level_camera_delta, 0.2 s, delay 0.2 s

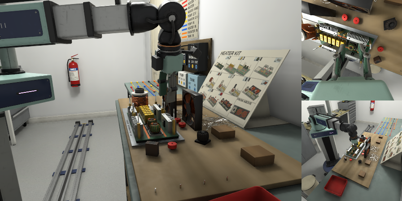R 46 133 617, -3 95 30, 45 28 -85, 37. Base. Camera 276, -1 24 97, 100 3 0

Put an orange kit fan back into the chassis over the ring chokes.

R574485482518599548500 B500500500
